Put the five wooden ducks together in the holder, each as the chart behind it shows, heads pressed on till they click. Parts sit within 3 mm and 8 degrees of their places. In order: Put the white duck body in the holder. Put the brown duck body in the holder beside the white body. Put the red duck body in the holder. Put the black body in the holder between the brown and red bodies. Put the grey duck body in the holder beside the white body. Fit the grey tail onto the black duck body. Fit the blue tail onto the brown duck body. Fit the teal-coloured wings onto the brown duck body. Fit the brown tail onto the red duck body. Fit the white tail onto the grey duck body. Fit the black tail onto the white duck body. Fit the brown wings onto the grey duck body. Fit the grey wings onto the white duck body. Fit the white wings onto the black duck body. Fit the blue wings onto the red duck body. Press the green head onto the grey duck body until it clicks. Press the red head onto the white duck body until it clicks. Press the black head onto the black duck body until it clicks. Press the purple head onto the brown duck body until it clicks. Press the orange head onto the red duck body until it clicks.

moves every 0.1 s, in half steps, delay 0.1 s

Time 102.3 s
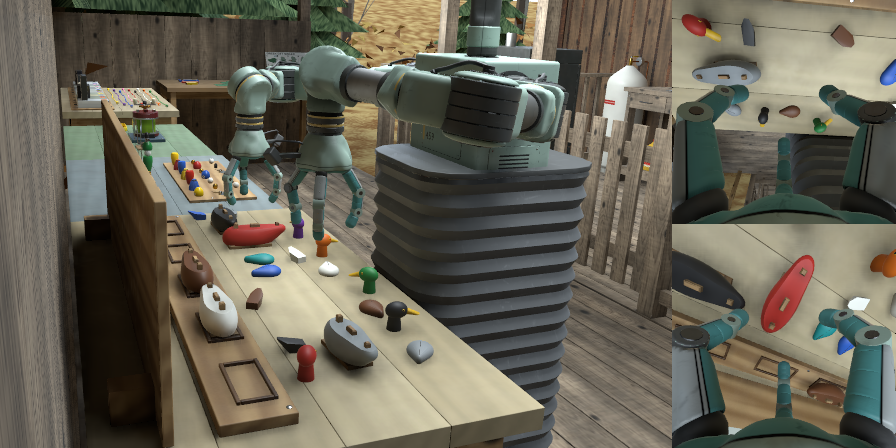C516 R456597633500600500535500406088t500448646i545526647m456526647e470539702 L499579528500600500418500557088t500552647i545474647m455474647e551524481

hold
hold
R502500500
hold
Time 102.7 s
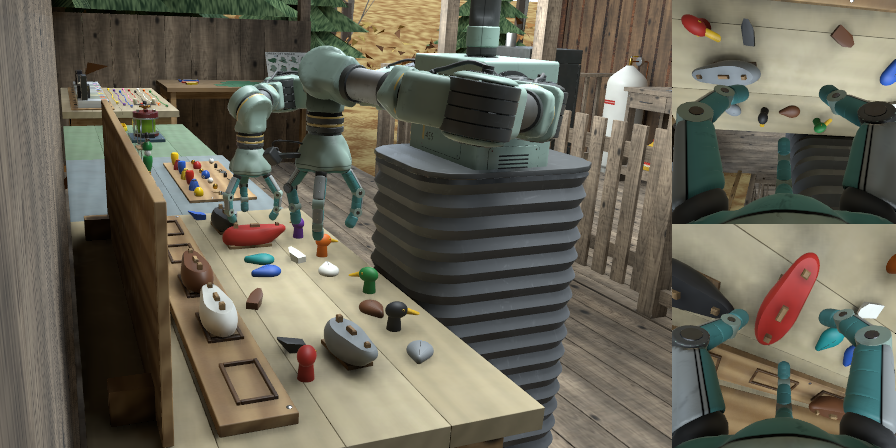C516 R456605632500600500535500406088t500448646i545526647m456526647e470544701 L499579528500600500418500557088t500552647i545474647m455474647e551524481

hold
R502520502502500500500
R500540504
R502562504
R502566504
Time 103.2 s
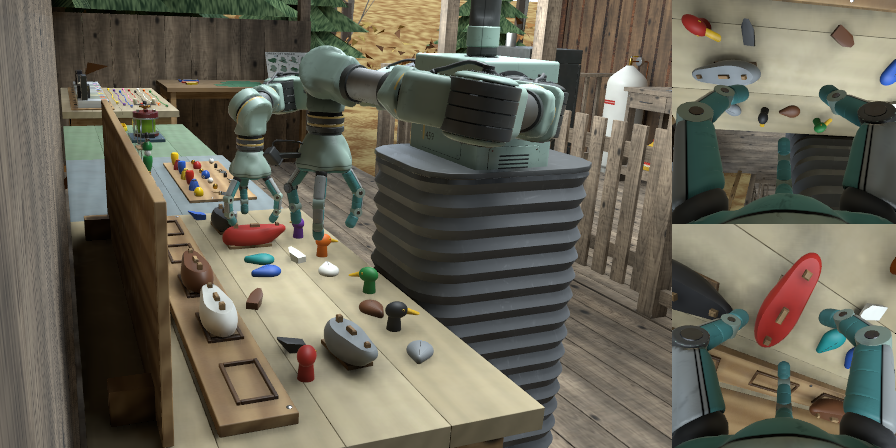C516 R456606632500600500535500406088t500448646i545526647m456526647e470545701 L499579528500600500418500557088t500552647i545474647m455474647e551524481

R502560502
R502546502
R502528500
hold
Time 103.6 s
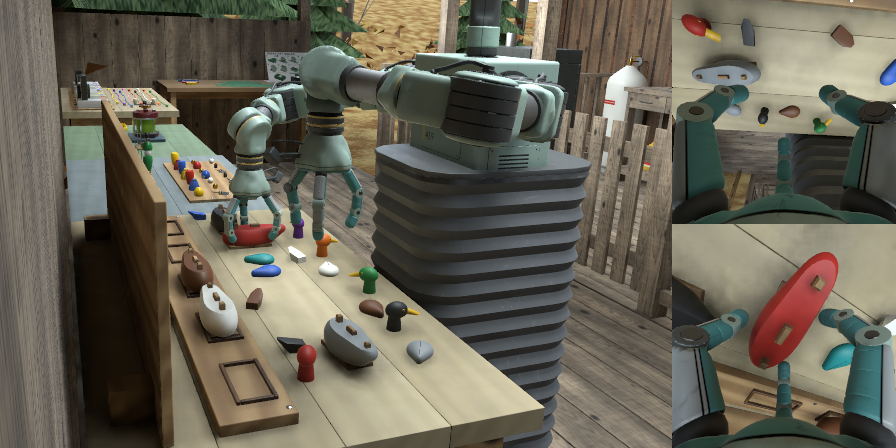C516 R456616632500600501535500406088t500448646i545526647m456526647e471551701 L499579528500600500417500557088t500552647i545474647m455474647e551524481

R502504500
Rt500504500i496498500m504498500
Rt500505500
Rt500505500i496498500m504498500
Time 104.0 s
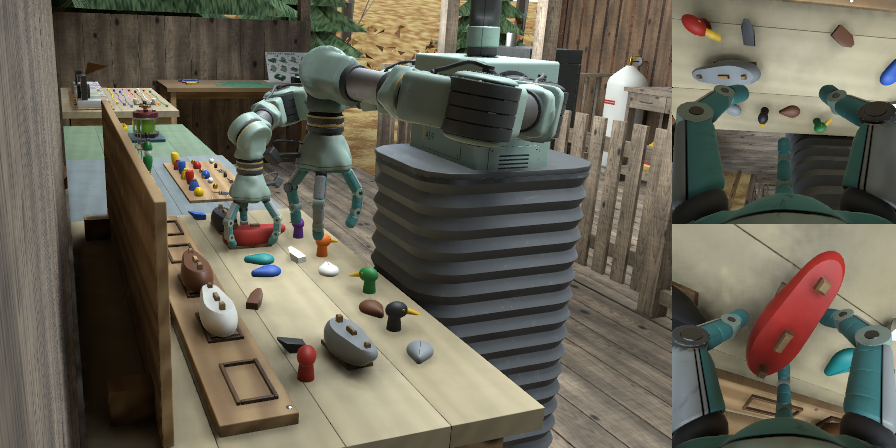C516 R456619632500600501535500406086t500449646i544525647m456525647e471552701 L499579528500600500418500557088t500552647i545474647m455474647e551524481

Rt500505500i496498500m504497500
Rt500505500i496498500m504497500
Rt500505500i496498500m504497500
Rt500505500i496497500m505498500
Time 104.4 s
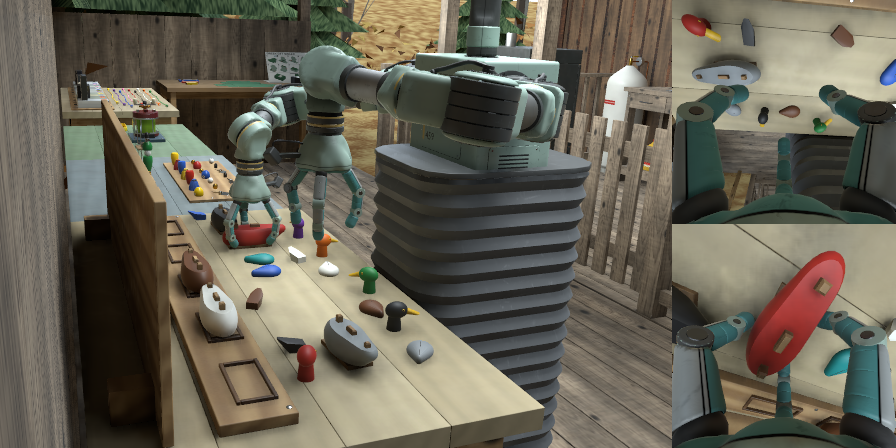C516 R456619632500600501535500406076t500454646i540523647m460523647e471552701 L499579528500600500418500557088t500552647i545474647m455474647e551524481

Rt500505500i496497500m505498500
Rt500499500i496497500m500500499
Rt500502499i498499499m502498499
Rt500506499i494497499m507495499
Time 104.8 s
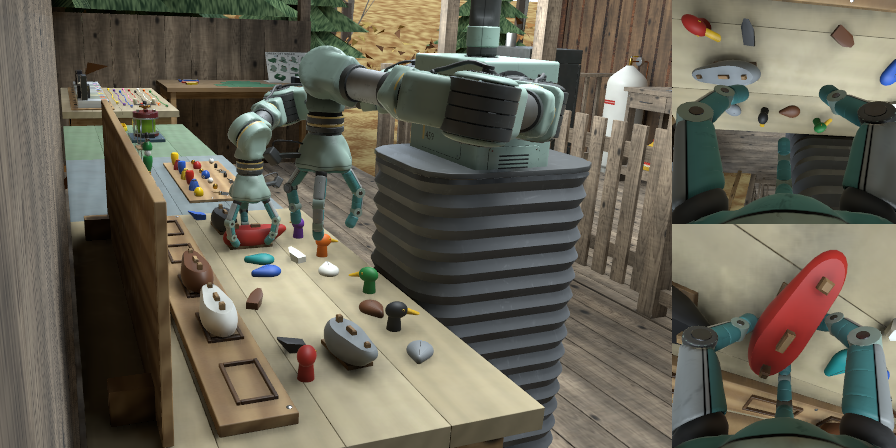C516 R456619632500600501535500406068t500458647i536521647m464522647e471552701 L499579528500600500418500557088t500552647i545474647m455474647e551524481

Rt500508499i495497499m507495499
Ri495496499m507495499
Rm505494499
Ri497496499
hold
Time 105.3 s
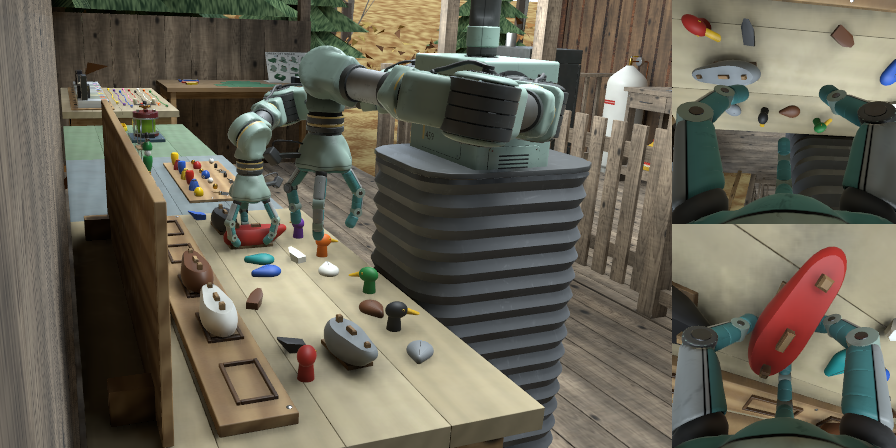C516 R456619632500600501535500406065t500459647i533520646m466521646e471552701 L499579528500600500418500557088t500552647i545474647m455474647e551524481

hold
R502488500
R502476500m504493499
R498456502500496500500
R492440504500490500500
R480432508502478500500
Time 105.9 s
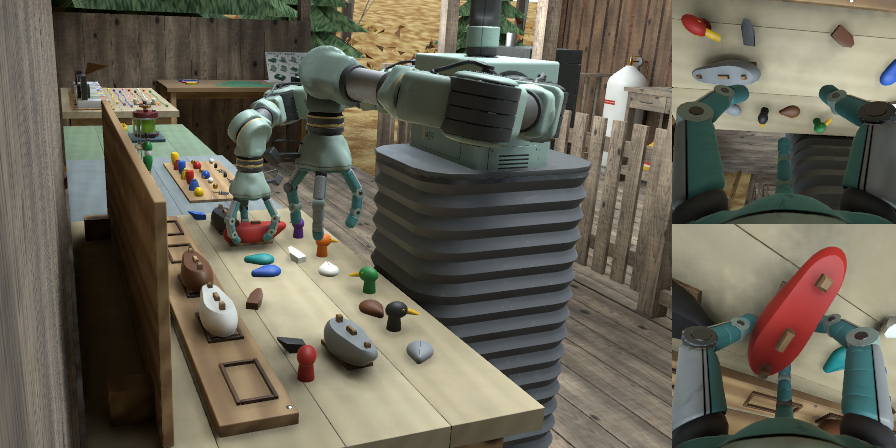C516 R456618632500600500535500406065t500458647i533520646m466521646e471551701 L499579528500600500418500557088t500552647i545474647m455474647e551524481

R466434509504466500500i498496500
R444444515506448500500
R426456521508430502500
R408470526508412502500
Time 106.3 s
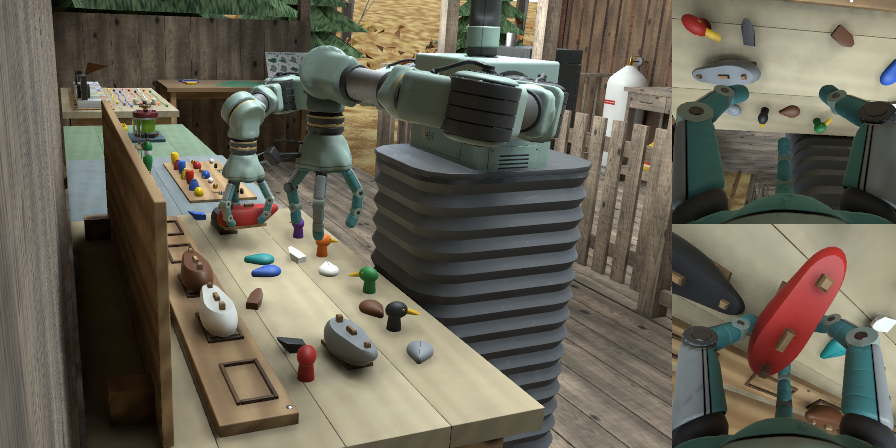C516 R451607634500600502550502413065t500458647i533520646m466520646e469543701 L499579528500600500418500557088t500552647i545474647m455474647e551524481

R395484530510400504500i499495499m503494499
R385494534510390506500
R381502536510384508500
R379506538508382510500
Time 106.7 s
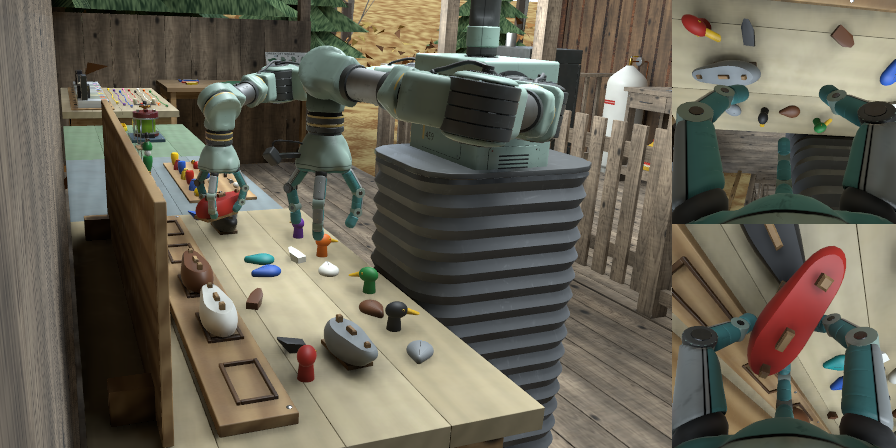C516 R435604638497600506585506448065t500458647i534520646m466520646e468537698 L499579528500600500418500557088t500552647i545474647m455474647e551524481

R385510536506386510500
R397512534504398512500
R416514527502416510500
R442516519502442508500
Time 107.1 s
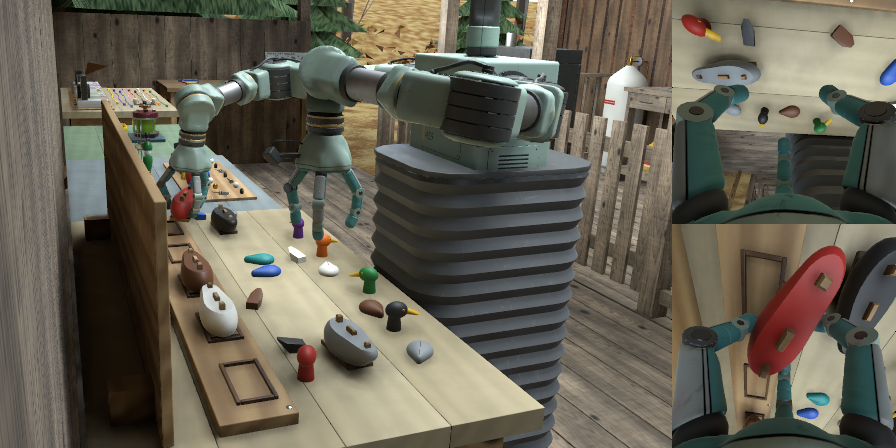C516 R416606644489599504599511508065t500458647i534519646m466520646e467535696 L499579528500600500418500557088t500552647i545474647m455474647e551524481

R466514511502464506500
R486508506
R496502502500492502500
hold
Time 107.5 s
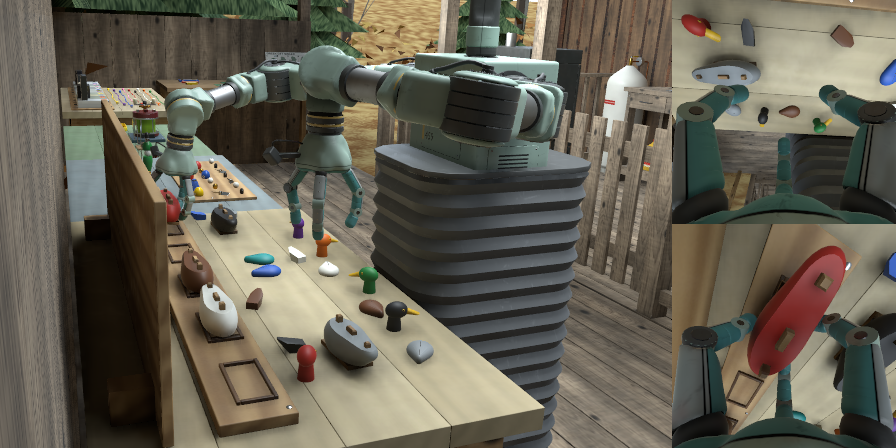C516 R408609647485599502594514533065t500458647i534519646m466520646e467536695 L499579528500600500418500557088t500552647i545474647m455474647e551524481

hold
hold
hold
R506508498
R508520496
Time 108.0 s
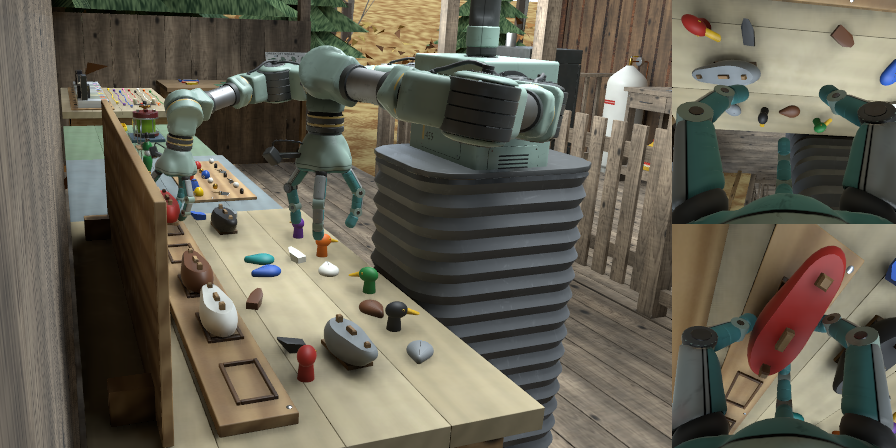C516 R408609647484599501593514535065t500458647i534519646m466520646e467537695 L499579528500600500418500557088t500552647i545474647m455474647e551524481

R508526496
R506522496
R504512496
R506506494
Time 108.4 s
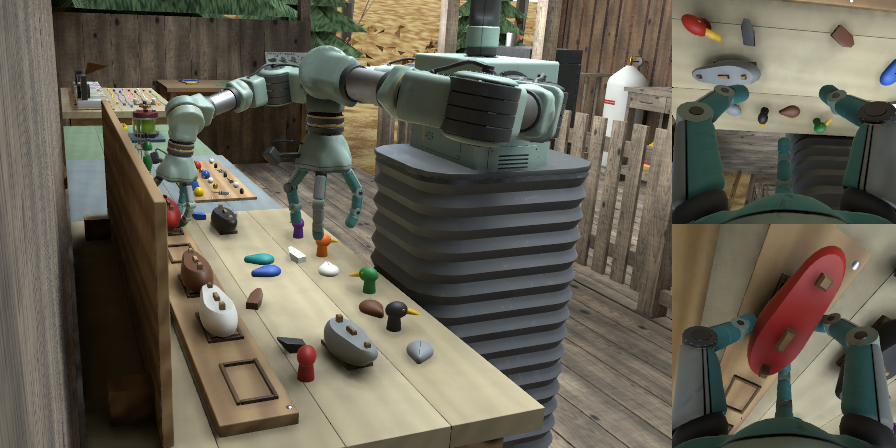C516 R408613646484599501593514534065t500458647i534519646m466520646e467539695 L499579528500600500417500557088t500552647i545474647m455474647e551524481

R504502496494500498500
R504502500488498496500
R506502504490500494500
R508502506494500492500
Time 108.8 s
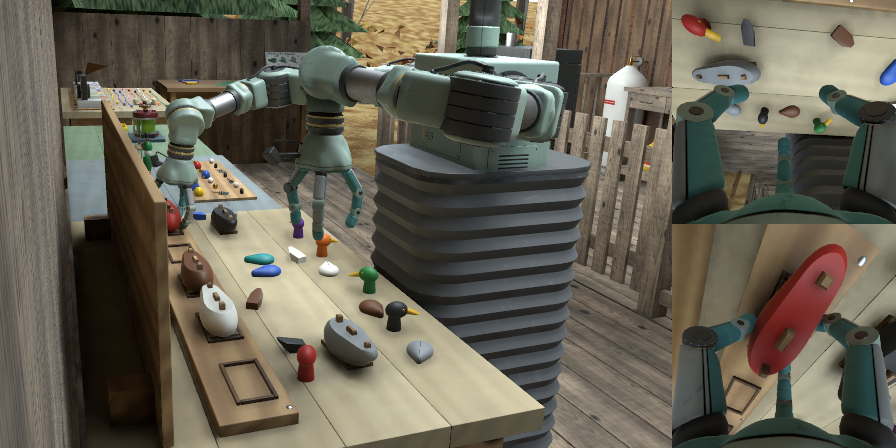C516 R409614646485599499593514534065t500458647i535519646m466520646e467540695 L499579528500600500418500557088t500552647i545474647m455474647e551524481

R506500504502500486500
R500500502506500480500
R496502498508500480500
R494502498506500484500
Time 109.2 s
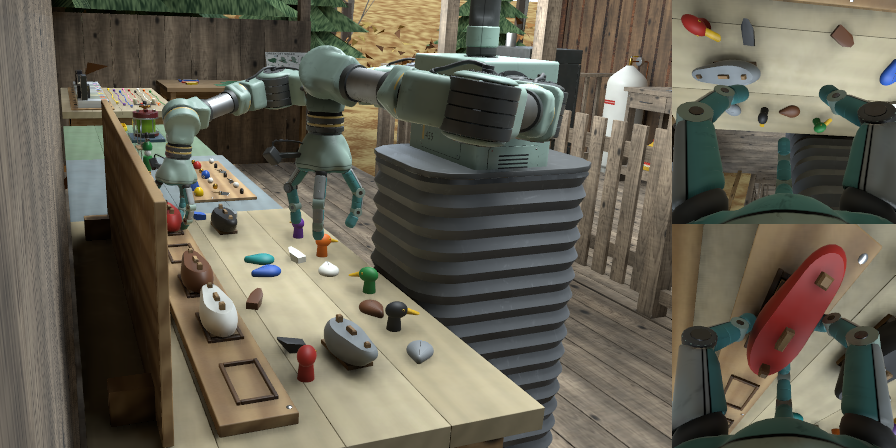C516 R409615646490599497593510534065t500458647i534519646m466519646e466540693 L499579528500600500418500557088t500552647i545474647m455474647e551524481

R498500498504500490500
hold
hold
hold
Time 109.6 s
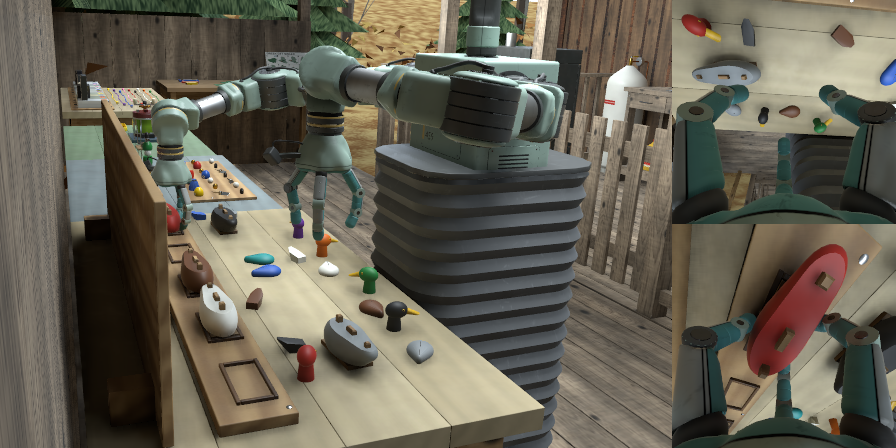C516 R409615646499600501594501534065t500458647i534519646m466519646e464540687 L499579528500600500418500557088t500552647i545474647m455474647e551524481

hold
R502498500t500504500i499498500m501498500
Rt500499500i500499500m501500500
Rt500498500i501501500m499501500
Rt500497500i503501500m497501500
Rt500497500i504502500m496502500
Rt500494500i507504500m493504500
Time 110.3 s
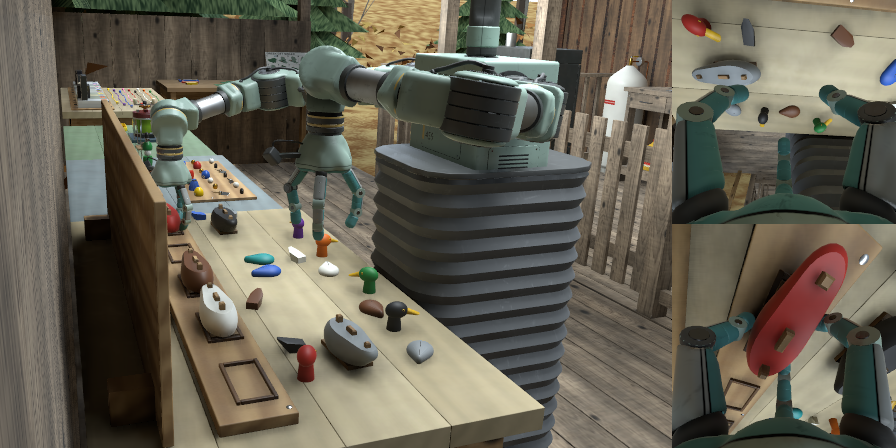C516 R408616646500600501594500534069t500455647i536520646m465521646e464540687 L499579528500600500418500557088t500552647i545474647m455474647e551524481

Rt500496500
Rt500498500
hold
Ri501501500m499501500
R502488500
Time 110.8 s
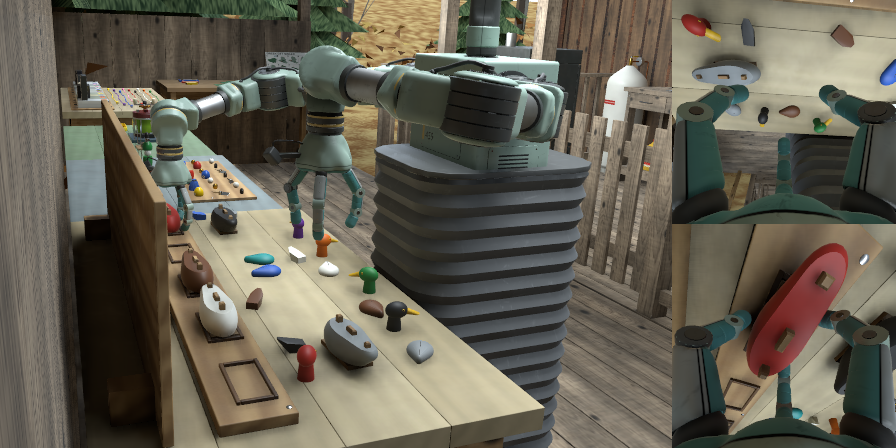C516 R408615646500600501594500534081t500451647i542524646m459524646e464540687 L499579528500600500418500557088t500552647i545474647m455474647e551524481

R502474500
R502452500
R504430500
R506424502500502500500t500497499i503502500m497502500
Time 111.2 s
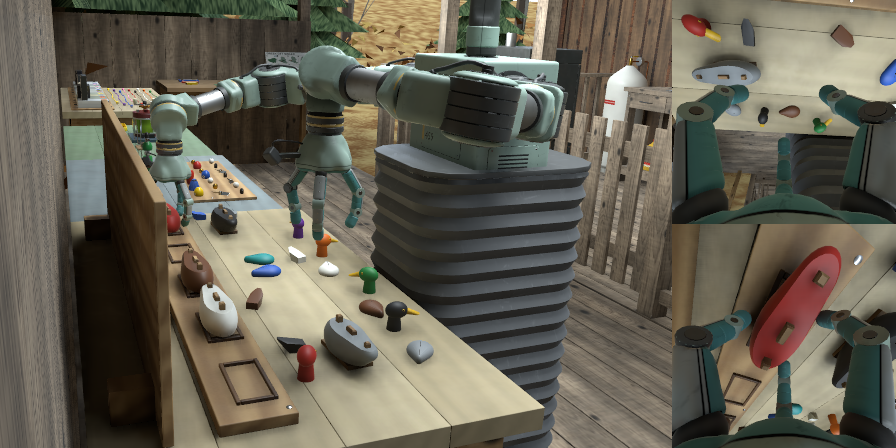C516 R408612646499600501594500534082t500451647i542524646m458525646e464539687 L499579528500600500418500557088t500552647i545474647m455474647e551524481

R508434504500504500500
R516452510500514500500t500498500m497501500
R526468518500526500500
R543480531500546500500
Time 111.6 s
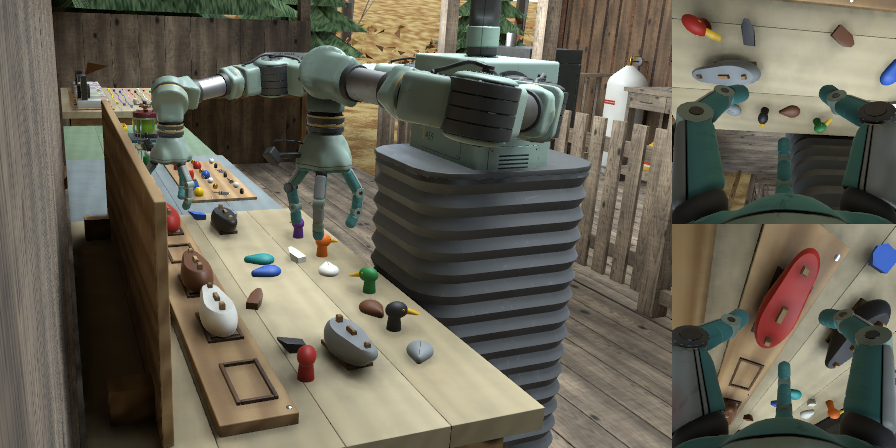C516 R409602646499600501595500532087t500448646i545526646m456526646e465533690 L499579528500600500418500557088t500552647i545474647m455474647e551524481

R563492545500568500500
R581504559500588500500
R595514568498602500500
R599520570498606500500
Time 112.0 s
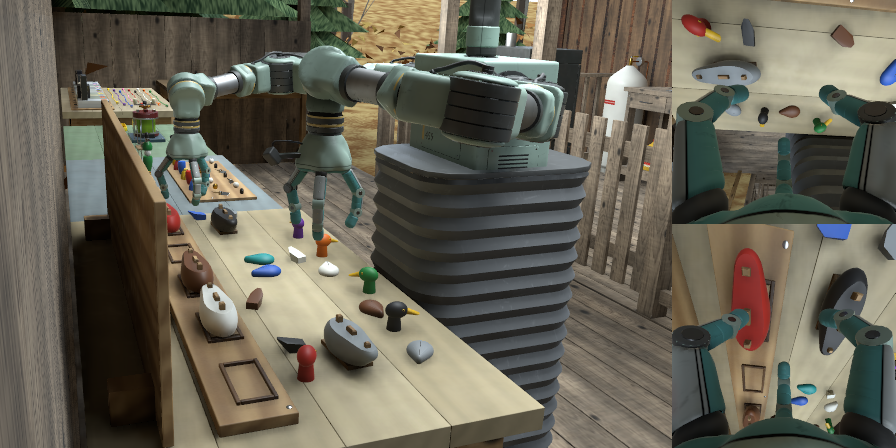C516 R419601654499600501600501494088t500448647i545526646m455526646e469532700 L499579528500600500418500557088t500552647i545474647m455474647e551524481

R595522568498602500500
R575516553498582498500
R547510533500552498500
hold
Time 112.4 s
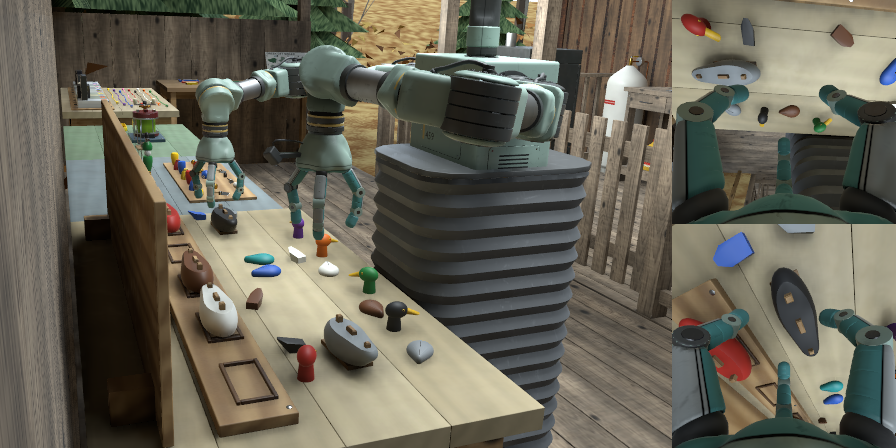C516 R433605664499600500584500445088t500448647i545526646m455526646e478536716 L499579528500600500417500557088t500552647i545474647m455474647e551524481

hold
R502498498500502500500
hold
hold
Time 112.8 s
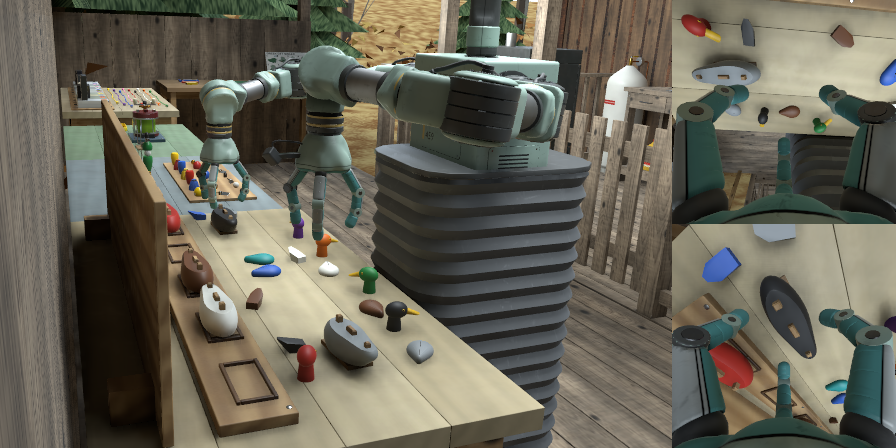C516 R434605664500600500580500440088t500448647i545526646m455526646e479536718 L499579528500600500418500557088t500552647i545474647m455474647e551524481

R502516500
R502538500
R502558500e494522490
R502566500
R502558500
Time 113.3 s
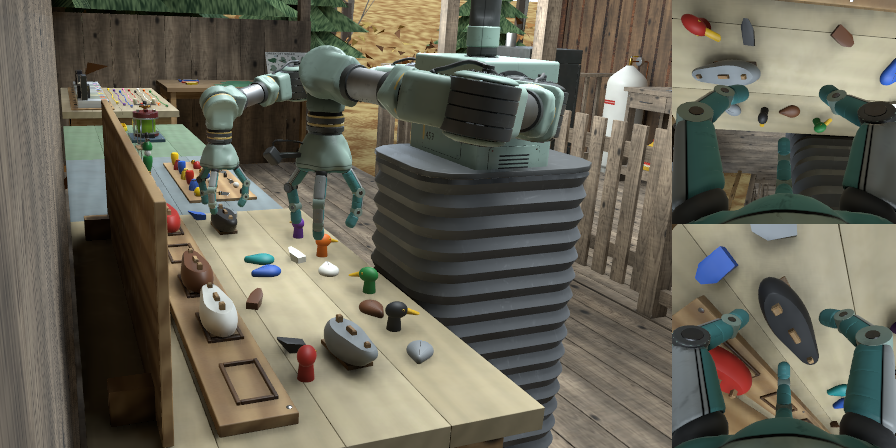C516 R434609665500600500580500440088t500448647i545526646m455526646e479539718 L499579528500600500418500557088t500552647i545474647m455474647e551524481

R502546500
R502526500
hold
R504502500
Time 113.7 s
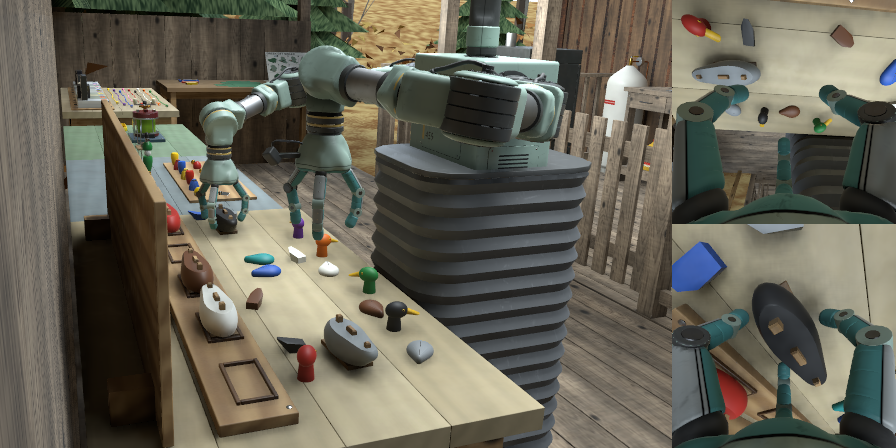C516 R434619665500600500580500440088t500448647i545526646m455526646e478542717 L499579528500600500418500557088t500552647i545474647m455474647e551524481

Rt500504500i496498500m504498500
Rt500505500i495497500
Rt500505500m504498500
Rt500505500i496498500m504498500
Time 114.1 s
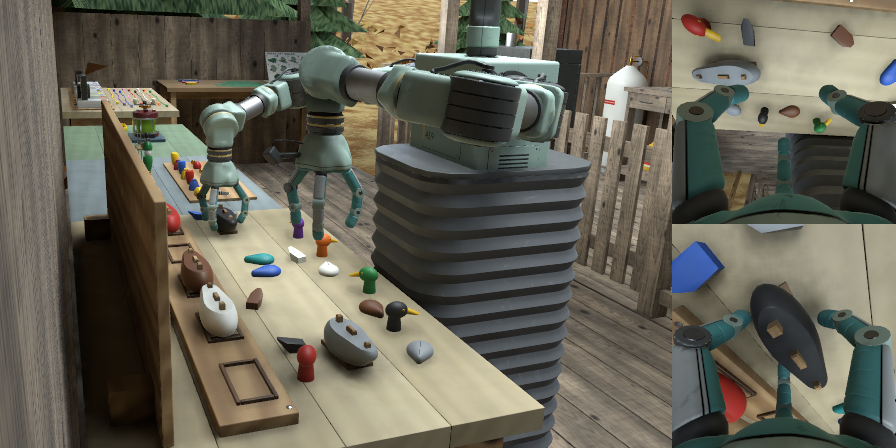C516 R434619665500600500580500440082t500451647i542524646m457524646e479542717 L499579528500600500418500557088t500552647i545474647m455474647e551524481

Rt500505500i496498500m504498500
Rt500505500i496498500m504498500
Rt500505500i496498500m504497500
Rt500505500i496498500m504497500
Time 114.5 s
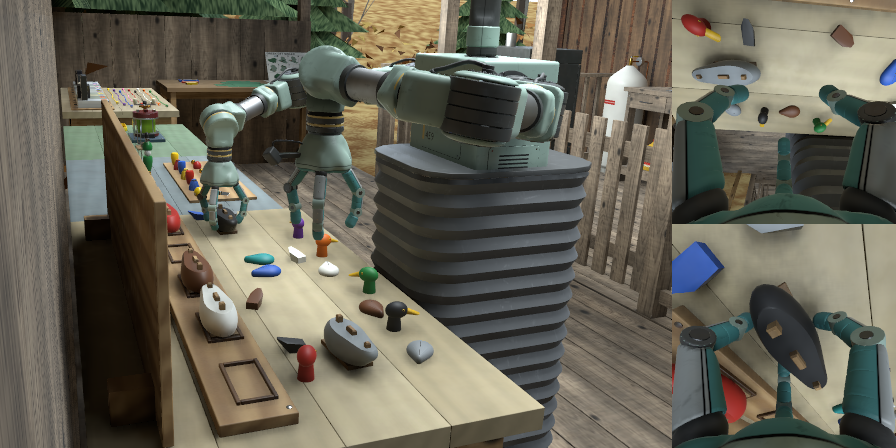C516 R434619665500600500580500440072t500457647i538522646m462522647e479542717 L499579528500600500417500557088t500552647i545474647m455474647e551524481

Rt500499500i501500500m504497500
Rt500499500i501500500m501500500
Rt500504499i495497499m504499499
Rt500508499i491495499m507497499
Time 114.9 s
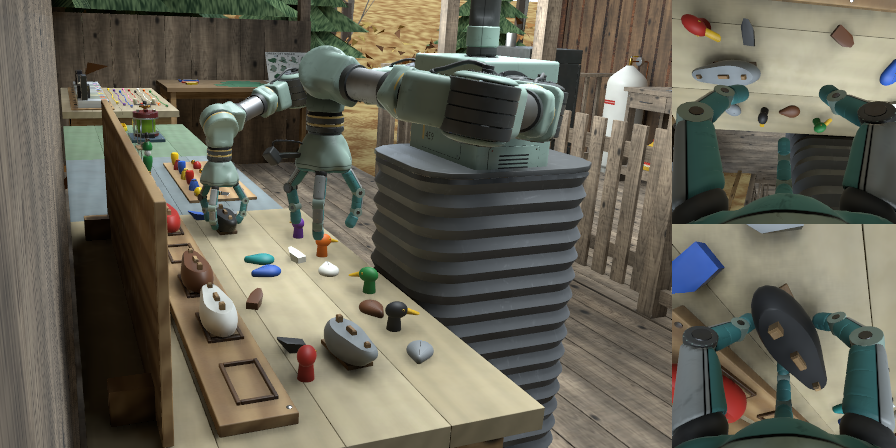C516 R434619665500600500580500440069t500458647i538522646m464520647e479542717 L499579528500600500418500557088t500552647i545474647m455474647e551524481

hold
Ri492495499
Ri492494499
Rm505499499
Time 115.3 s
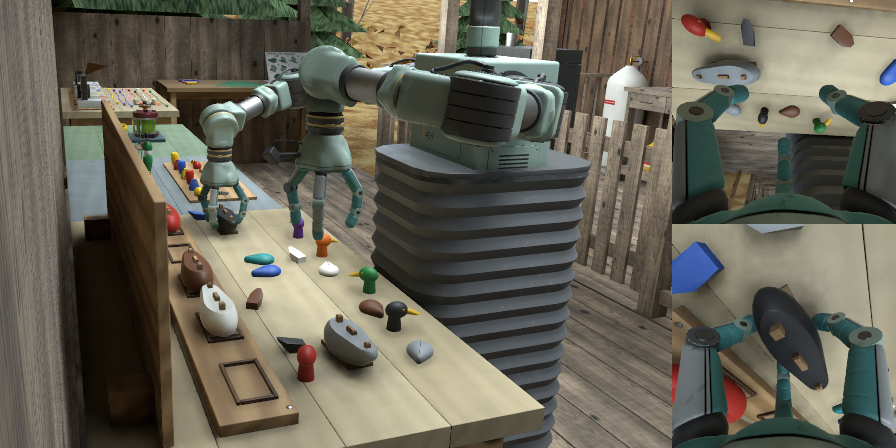C516 R434619665500600500580500440064t500461647i537522647m467518646e479542717 L499579528500600500418500557088t500552647i545474647m455474647e551524481

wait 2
R502486498
R502474498500498500500
R502454494500492500500i492494498m505500499
R502438490500484500500
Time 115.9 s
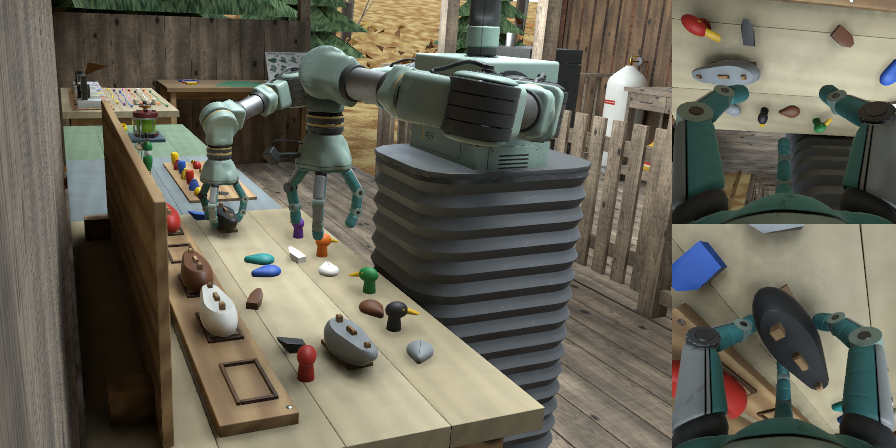C516 R434617665500600500580500440064t500462647i537522647m467518646e479542717 L499579528500600500418500557088t500552647i545474647m455474647e551524481

R500430478500470500500
R499432466500454498500
R497440452500434496500m506501499
R495450440502418496500
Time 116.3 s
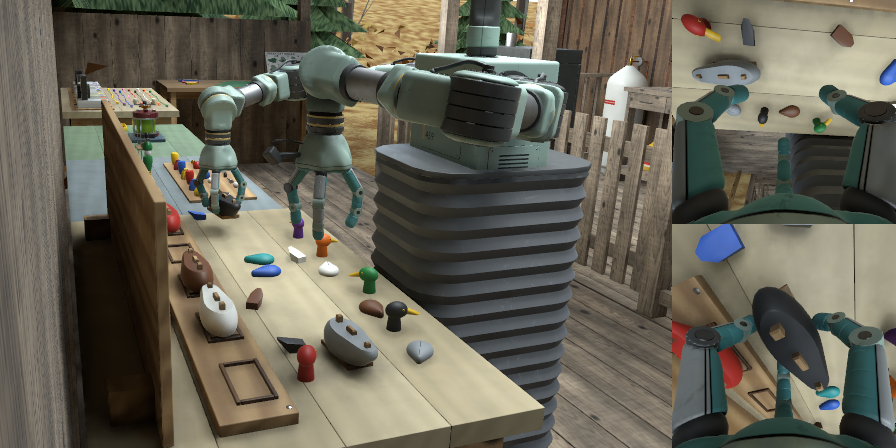C516 R433607661500600500589500455064t500462647i538522647m467518646e478537716 L499579528500600500418500557088t500552647i545474647m455474647e551524481

R493460434502406496500
R495470428504400496500
R495478424504394496500
R495484422504390496500
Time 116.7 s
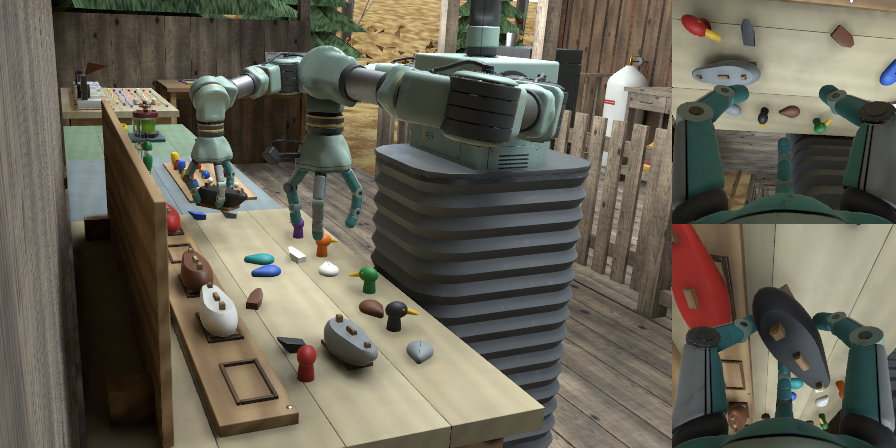C516 R432602652502600502600498497064t500462647i538522646m468519646e472533708 L499579528500600500418500557088t500552647i545474647m455474647e551524481

R493488420504386498500
R493490420506384498500
R493492418506384500500
R493492418506384500500
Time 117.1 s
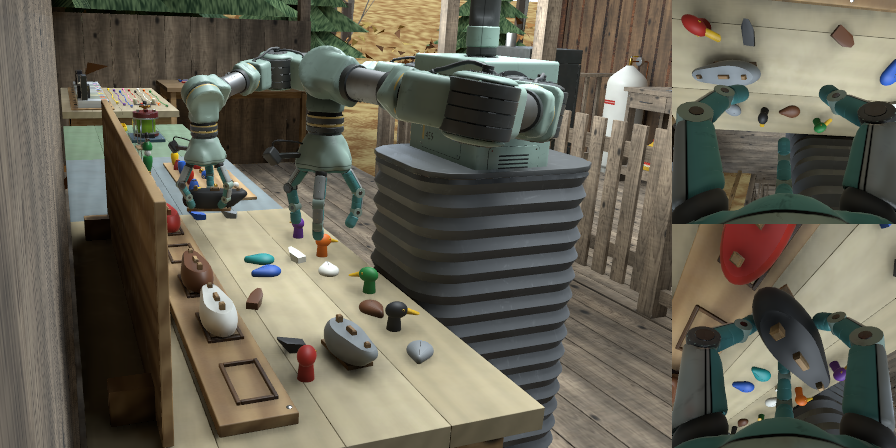C516 R431600638502600506579495561064t500462647i538522646m468519646e467529696 L499579528500600500418500557088t500552647i545474647m455474647e551524481

R495494418506384500500
R495492418506384502500
R495494420506384502500
R495494420504384504500
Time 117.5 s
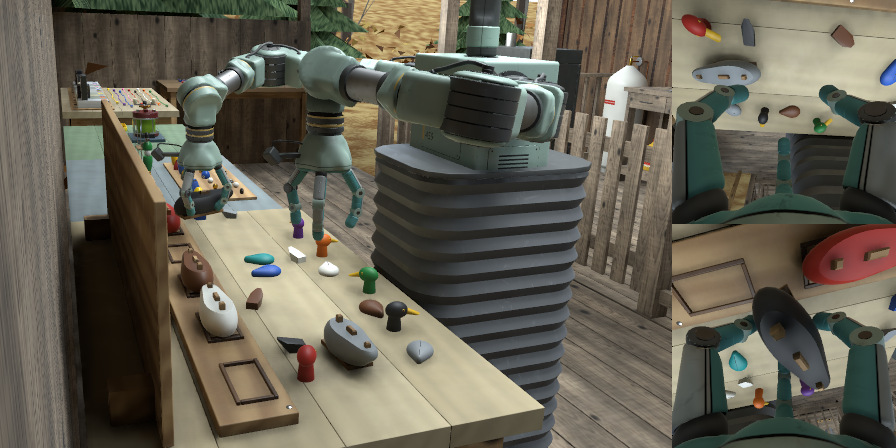C516 R429600625496600509527492596064t500462647i538522646m468519646e463526683 L499579528500600500418500557088t500552647i545474647m455474647e551524481

R495498424504386504500
R495502426504390506500m504501499
R495508432504398506500
R495514438502406504500
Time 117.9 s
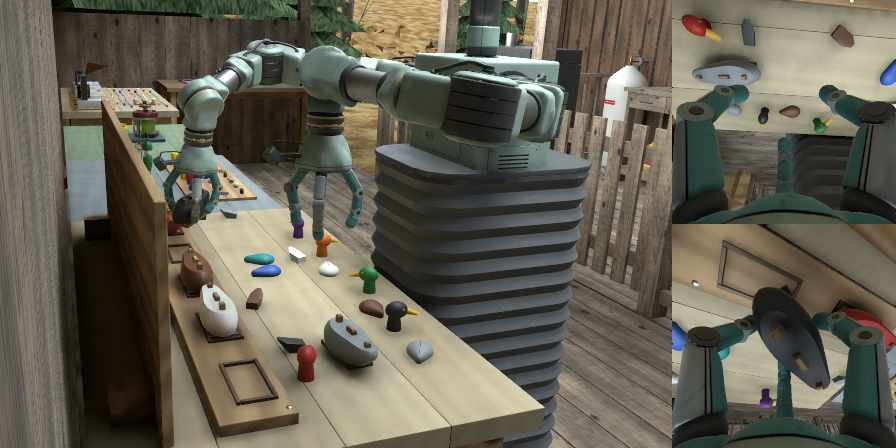C516 R428600613489599507467489594064t500462647i538522646m468519646e462524673 L499579528500600500418500557088t500552647i545474647m455474647e551524481

R497520446502420504500
R497526456500434504500
R499534468500450504500
R500538480500466502500
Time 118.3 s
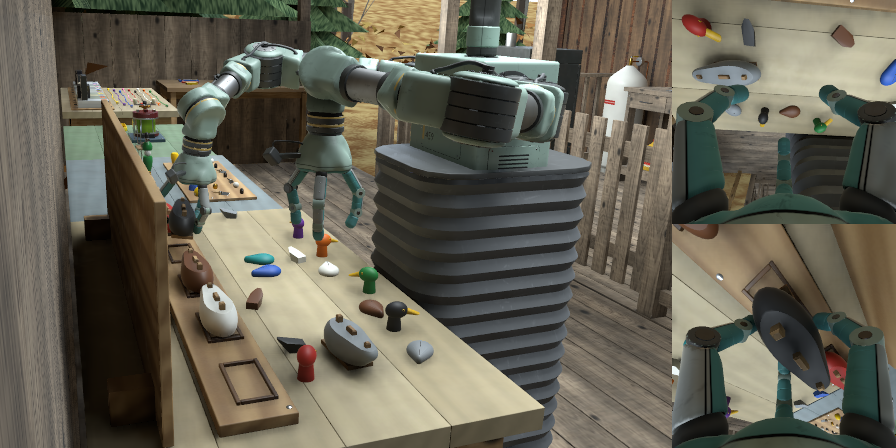C516 R427603605485599503433488573064t500462647i538522646m468519646e461525666 L499579528500600500418500557088t500552647i545474647m455474647e551524481

R502530490
hold
hold
hold
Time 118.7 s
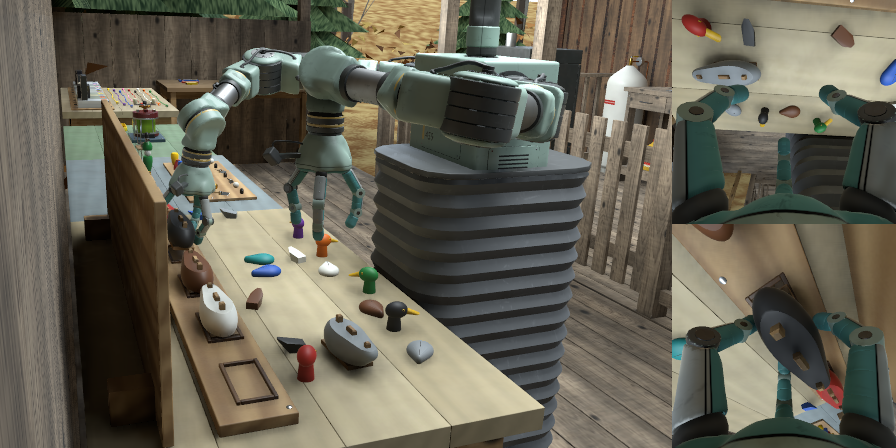C516 R426608602484599501423487563064t500462647i538522646m468519646e461528664 L499579528500600500418500557088t500552647i545474647m455474647e551524481

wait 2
R502498502500498500500
R502504502500500500500
R502516502498502500500
R502524502
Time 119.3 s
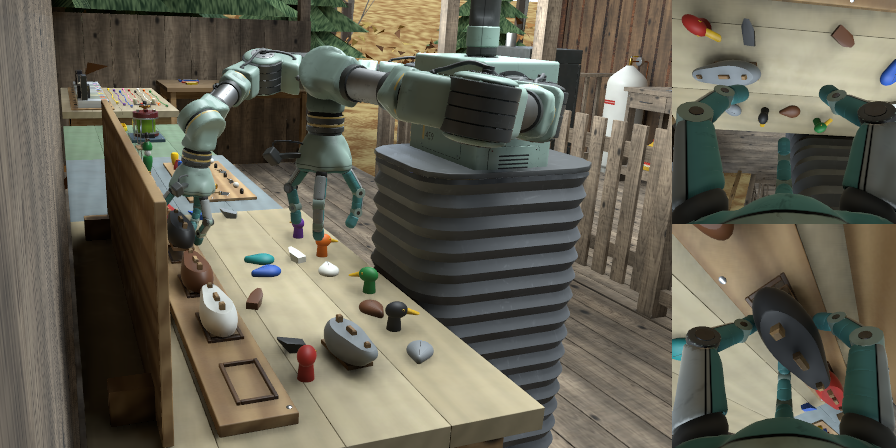C516 R426609602484599501423487562064t500462647i538522646m468519646e461528664 L499579528500600500418500557088t500552647i545474647m455474647e551524481

R502526502
R502518500
R504510496
R504504496496500500500
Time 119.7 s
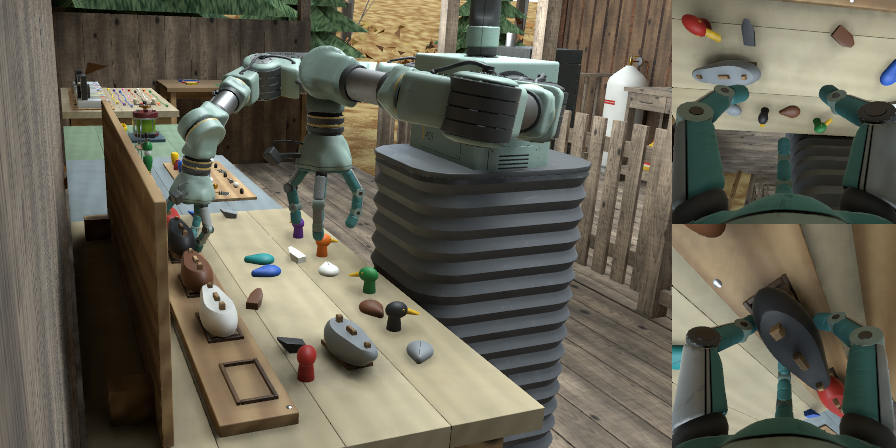C516 R426613602484599500423488563064t500462647i538522646m468519646e461531664 L499579528500600500418500557088t500552647i545474647m455474647e551524481

R504504500490500496500
R504502504488500494500
R506502508492500494500
R506500506498500490500
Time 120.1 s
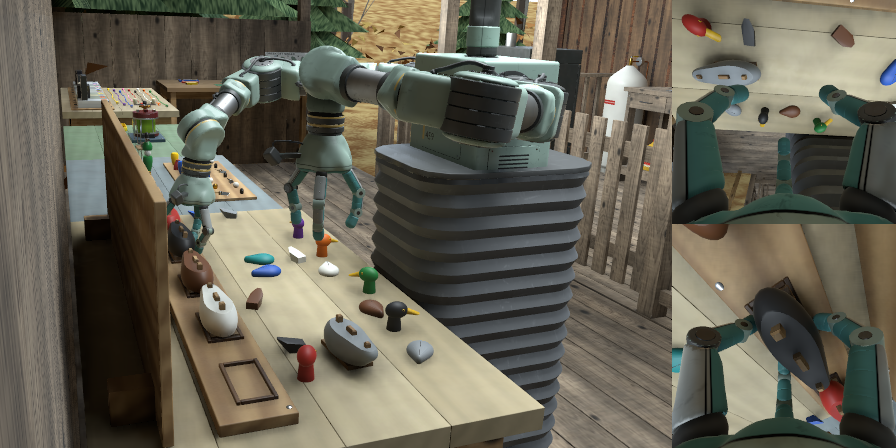C516 R426614601486599496423492564064t500462647i538523646m467520646e461533665 L499579528500600500418500557088t500552647i545474647m455474647e551524481

R502502506504500484500
R496502502508500480500
R494502500508500480500
R496500498506500486500
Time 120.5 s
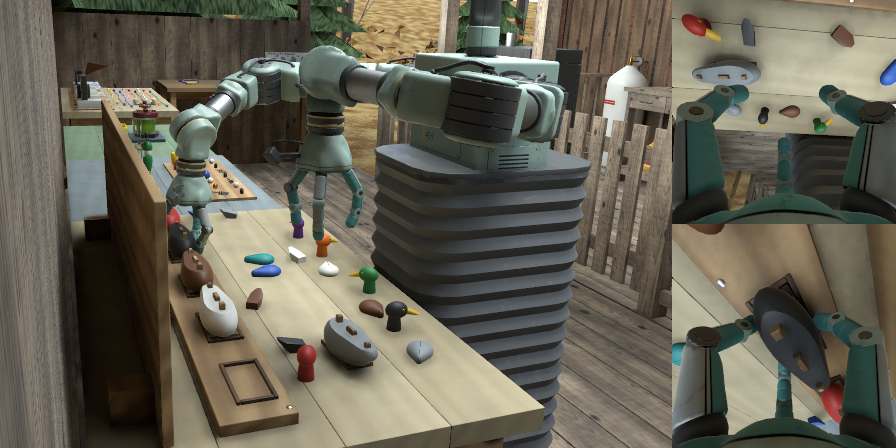C516 R426615602494600498423497564064t500462647i538522646m468520646e461534664 L499579528500600500417500557088t500552647i545474647m455474647e551524481

R498500500
Rt500503499i491495498m504500500
hold
R502498502
hold
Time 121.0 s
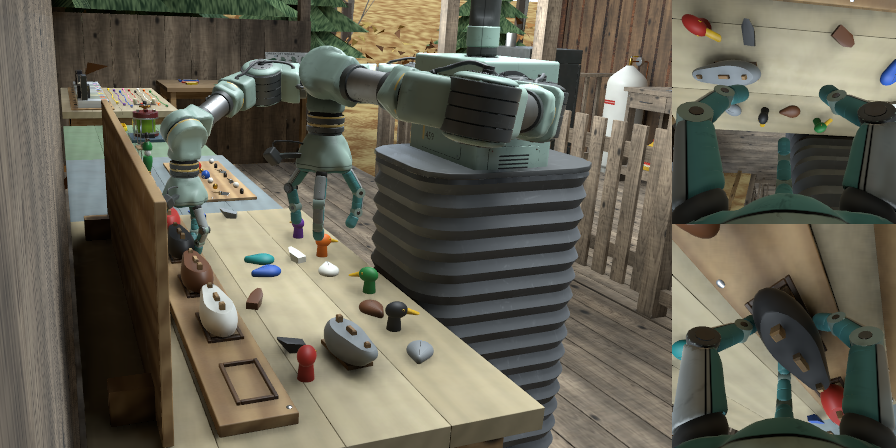C516 R426615602499600500423499564064t500462646i538522646m467519646e461534660 L499579528500600500418500557088t500552647i545474647m455474647e551524481

Rt500502499i493497499
R502498502t500501500i498499500m501500500
Rt500499500i501500500m499500500
Rt500498500i502501500m498501500
Rt500496500i503501500m497502500
Rt500495500i503502500m496503500
Rt500491500i505503500m493505500
Ri503502500
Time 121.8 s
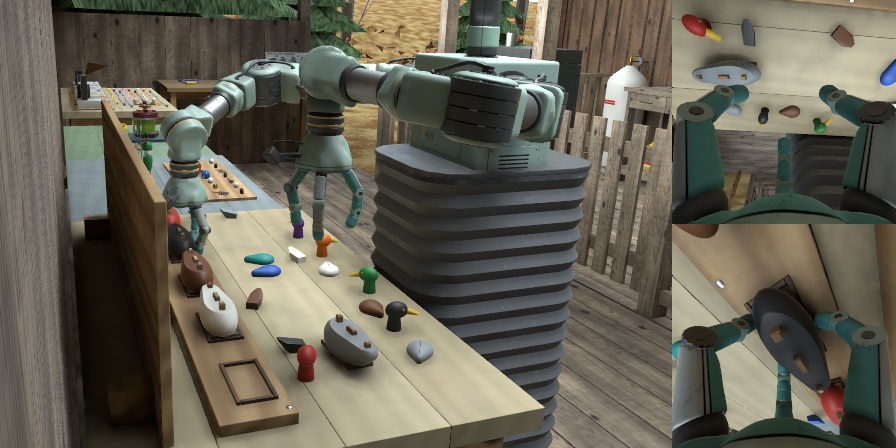C516 R426615602499600500423499564069t500459646i540523646m465520646e461534660 L499579528500600500418500557088t500552647i545474647m455474647e551524481

Ri501500500m495503500
Ri499499500
R502494502 L504500498
R502482502m499500500 L508516482
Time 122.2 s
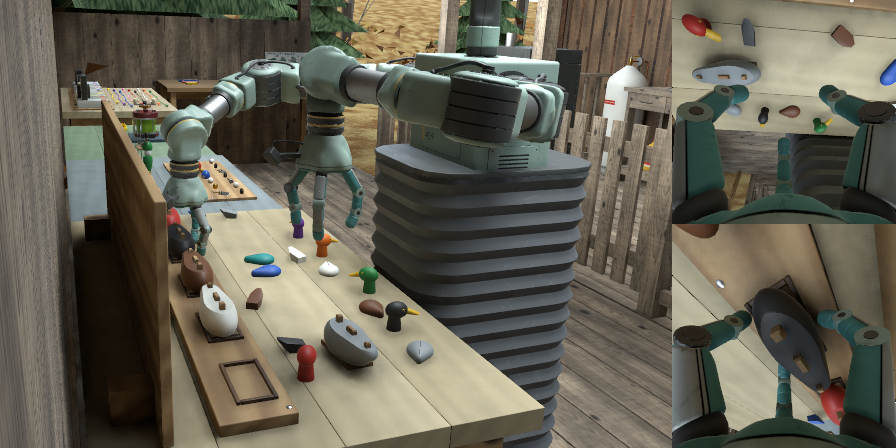C516 R426615602499600500423499564082t500451646i543525646m458525646e461534660 L499579528500600500418500557088t500552647i545474647m455474647e551524481

R502464502 L517538460
R502442502 L527564432
R504426502 L536582413
R506426504500504500500 L540592401
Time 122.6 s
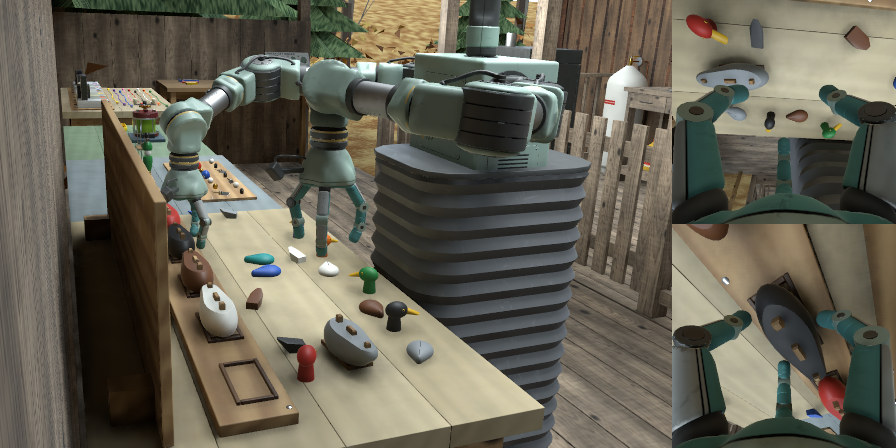C516 R426611602499600500423499564082t500451646i543525646m458525646e461532661 L500584523500600500417500557088t500552647i545474647m455474647e556527479

R510436512500508500500 L540594399500500500500
R515444534500522500500 L536586409
R523446562500540498500 L529574424
R532444595500560498500 L521548450
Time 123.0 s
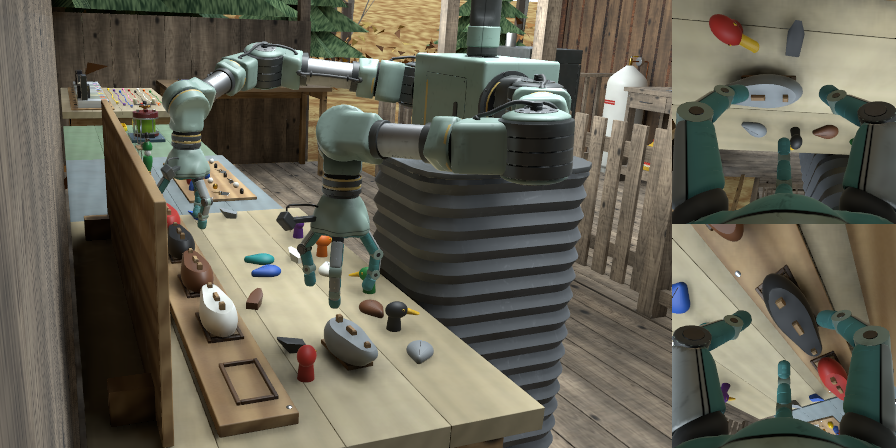C516 R427600604499600500427499569082t500451646i543525646m458525646e461525664 L507600505500600500417500557088t500552647i545474647m455474647e568534474

R542444619500576498500
R550446635500586498500
R556450643500592498500
R558452645500596500500
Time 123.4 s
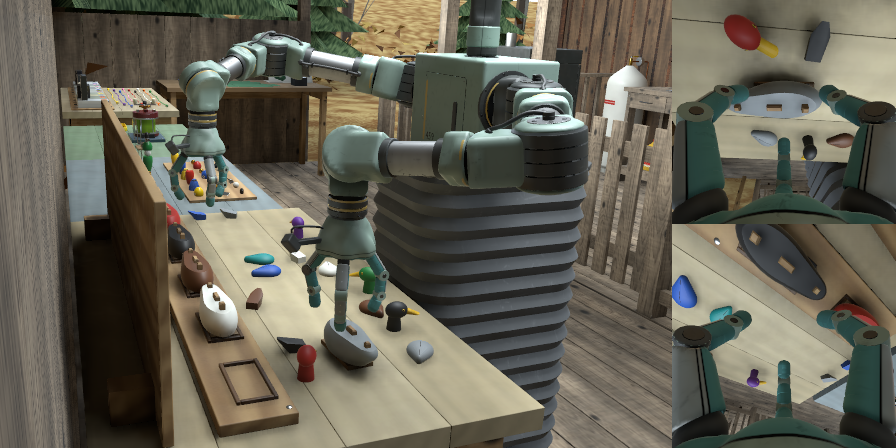C516 R433591622499600500460500592082t500451646i543525646m458525646e464519682 L508605501500600500418500557088t500552647i545474647m455474647e573537473

R558454645500598498500
R556454643500596498500
R552456637500592498500
R546462621500582498500
